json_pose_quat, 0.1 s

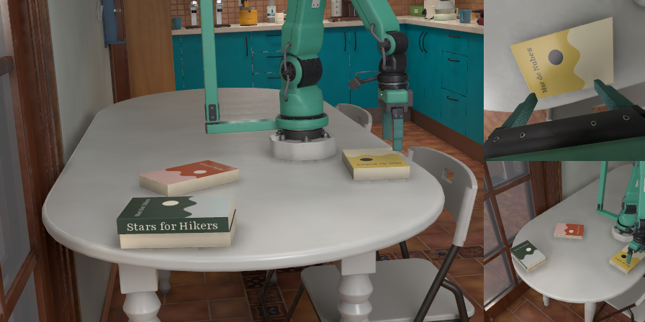R 226 168 72, 0 0 -100, -99 11 0, 110. Camera 1761 -321 420, -97 9 -24, 10 99 -4
{"arm": {"position": [0.226, 0.168, 0.072], "rotation": [0.001, 0.667, -0.745, 0.000], "gripper": 0.110}}

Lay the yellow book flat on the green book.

{"arm": {"position": [0.226, 0.168, 0.055], "rotation": [0.000, 0.667, -0.745, -0.002]}}
